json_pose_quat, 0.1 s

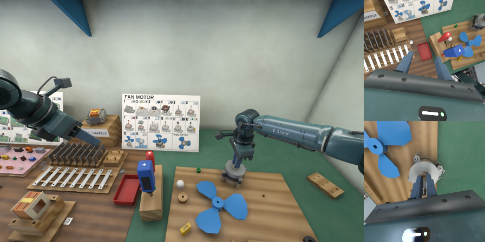R 556 -193 108, 0 -1 -100, 100 10 0, 11. L 444 289 311, 44 -25 -86, -50 -86 0, 56. Base. Camera 117 5 585, 84 4 -54, 5 -100 0
{"right": {"position": [0.556, -0.193, 0.108], "rotation": [0.002, 0.671, 0.741, -0.004], "gripper": 0.011}, "left": {"position": [0.444, 0.289, 0.311], "rotation": [0.068, 0.931, -0.251, 0.255], "gripper": 0.056}, "base": [0.000, 0.000, 0.000]}

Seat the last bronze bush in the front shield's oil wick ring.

{"right": {"position": [0.555, -0.193, 0.142], "rotation": [0.000, 0.671, 0.741, -0.005]}, "left": {"position": [0.446, 0.288, 0.312], "rotation": [0.068, 0.931, -0.251, 0.254]}}
